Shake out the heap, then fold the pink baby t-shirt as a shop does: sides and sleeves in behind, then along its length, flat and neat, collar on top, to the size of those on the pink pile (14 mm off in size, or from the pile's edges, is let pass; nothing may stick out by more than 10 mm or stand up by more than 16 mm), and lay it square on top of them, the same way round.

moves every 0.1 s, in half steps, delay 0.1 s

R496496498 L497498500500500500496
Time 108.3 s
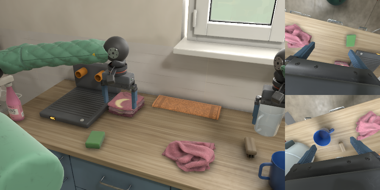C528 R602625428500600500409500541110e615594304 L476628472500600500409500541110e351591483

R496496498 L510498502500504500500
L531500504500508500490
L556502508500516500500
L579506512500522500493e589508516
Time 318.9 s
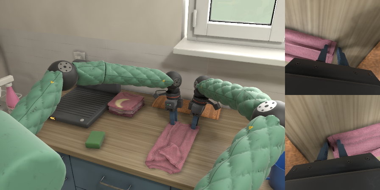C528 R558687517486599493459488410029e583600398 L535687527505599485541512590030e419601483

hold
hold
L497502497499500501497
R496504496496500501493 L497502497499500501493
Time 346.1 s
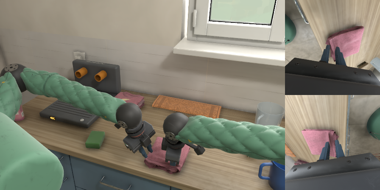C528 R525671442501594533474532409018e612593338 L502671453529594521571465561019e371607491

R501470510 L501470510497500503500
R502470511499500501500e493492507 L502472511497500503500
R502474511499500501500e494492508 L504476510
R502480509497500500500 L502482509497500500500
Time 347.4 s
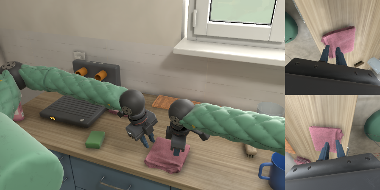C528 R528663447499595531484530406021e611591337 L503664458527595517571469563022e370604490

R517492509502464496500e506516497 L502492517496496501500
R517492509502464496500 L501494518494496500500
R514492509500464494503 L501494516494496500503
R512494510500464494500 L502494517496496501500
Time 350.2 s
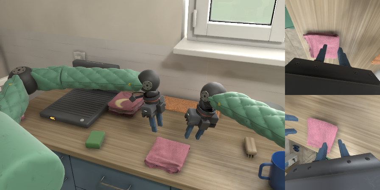C528 R545663466474595515596523517035e616609344 L512663482516599496555495583036e377610492

R498504515506464497500e493512534 L505508512494494503503
R498506515506464500500e493514534 L504508510496494501500
R495508515506464500500 L505508512494494503503
R495508515507466499500 L505508512494494503500
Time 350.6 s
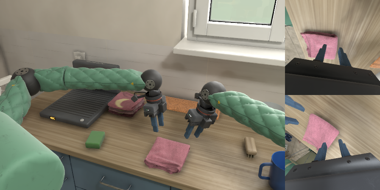C528 R545665469471595512588521543038e615611348 L514665485514599492551499586039e379612492

R495508515507466499500 L505508509494494503500
R495510515507464499503 L504508510494494503500
R495508515507464499500 L504508510493494501500
R494510517506464500500 L505510512493494501503
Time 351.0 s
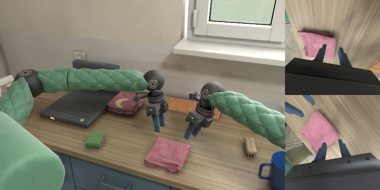C528 R545667473469595509574518565038e614614353 L515668488512599488548505588040e382614493

R494510517506466500500e489512538 L505510512496494501500
R494510517507466499500e489512538 L505512509496494501500
R492508515506468497500 L504510507494494503500
R494508514504472499500 L503508506
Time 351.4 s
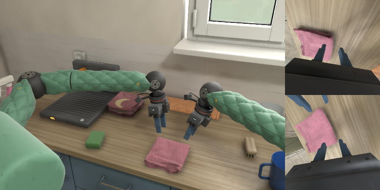C528 R544670477467594505554515583041e613617358 L517671490512598484543509590043e384616493

R494504511504480499500 L503504503497498503500
R496502504503490500500 L501500501499498501500
hold
hold
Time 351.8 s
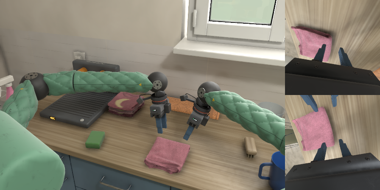C528 R543672479467594502541512591041e612619362 L518672491510598482541512590043e386617493

hold
R496502498 L496502498
R496508498 L494510497
R497516497 L495516494
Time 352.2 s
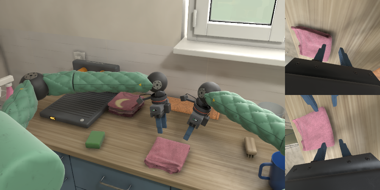C528 R543672479467594502541512591041e612619362 L518673491511598482541512590043e385617493

R497520497 L495520494
R497522497 L495524494
R496524498 L496524496
R496524498 L496524496
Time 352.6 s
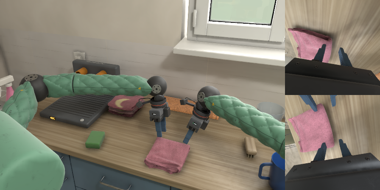C528 R543677479467594502541512590041e612621362 L517677490511598482541512590043e385619494

R496524498 L496524496
R497522497 L497524497
R497522497e497510511 L497522497
R497518497 L499518499
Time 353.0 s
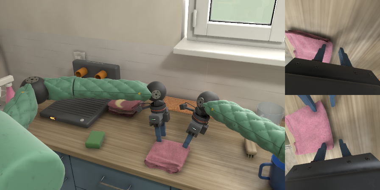C528 R543682479467594502541512590041e613624362 L517683490511598482541512590043e385622494

R496510498 L497512500
L497506500
R497500500
R497500500
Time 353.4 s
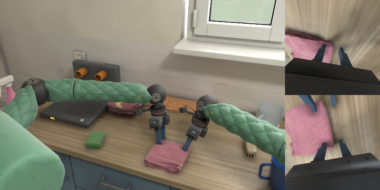C528 R543686479467594502541512590042e613624362 L517686490511598482541512590043e385624494

hold
hold
R497498497 L497500497500500500497
R496498496499500499492 L496500496
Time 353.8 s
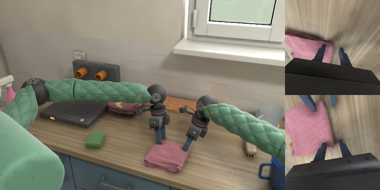C528 R543686479467594502541512590042e613624362 L517686490510598482541513590043e385624494

R495498494 L495500494500500500491
R493496493500500500487 L493500493500500500488
R495496491499500501500 L495500491
R496498493499500501492 L496500493500500500493
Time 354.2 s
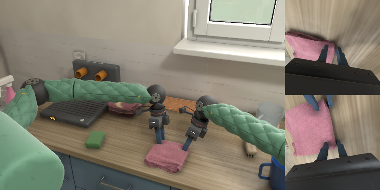C528 R542686477467594502541513590028e613624362 L516686489510598481541513590028e384624494

R496498493 L496500493
R496498493500500500490 L493500493497500500490
R493498493499500499490 L495500491
R493498493497500500494 L495502491500500500494
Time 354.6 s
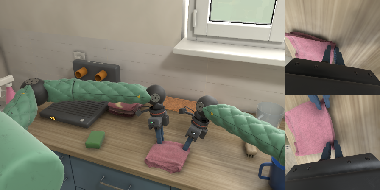C528 R542685476466594501541514590012e613624361 L516686487510597480541515590013e384624494

R493498493 L495500491500500500500
R496500493 L495500491
R496500493 L496500493499500501500
R495498494 L495500494
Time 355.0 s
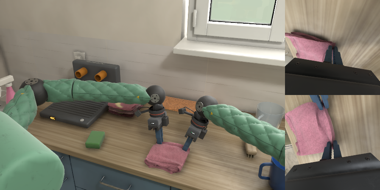C528 R541685475466594500541515590008e613624361 L515686486510597480541515590006e384624495

hold
hold
hold
R499494499 L497494497
R497488497 L497488497
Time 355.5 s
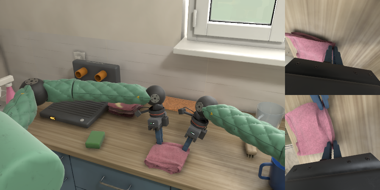C528 R541685474466594500541515590008e613624360 L515686486509597479540515590006e384624495

R497480497 L497480497501500499500
R496472498501500499500 L497472497
R496466498 L496468498501500499500
R497468497501500499500 L496470498501500499500
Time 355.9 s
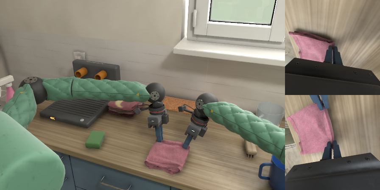C528 R541681474466594500541514590007e613623360 L515681485510597480541515590005e383622494

R497470497504500499500 L496470498503500497500
R497472500 L497470497
R497474500 L497474497503500500500
R497480500 L497482500
